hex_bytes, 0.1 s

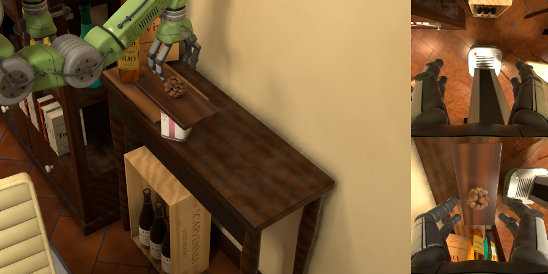R -60 831 1258, 0 100 0, -80 0 -60, 77, tips 19 -47 146, 18 46 147, -18 46 147, -18 -46 147. L -405 834 1280, 0 100 0, 59 0 -81, 126, tips 18 74 147, 18 -74 147, -18 -74 147, -18 74 147. Camera 1057, 2 65 76, 100 -3 0

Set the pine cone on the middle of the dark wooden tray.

8168D175E8008008006098008008008008008008008008008008008007FF800800800800800000800800800800800800800800800800800800
